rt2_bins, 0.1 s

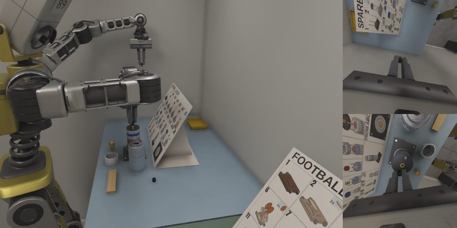R 394 19 1016, 0 0 -100, -97 -22 0, 12. L 549 262 1233, 0 0 -100, -94 33 0, 10. Base. Camera 87 -863 1397, 47 81 -35, 87 -50 1

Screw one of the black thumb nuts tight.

0 128 128 128 128 128 128 255 128 128 128 128 128 128 255 128 128 128
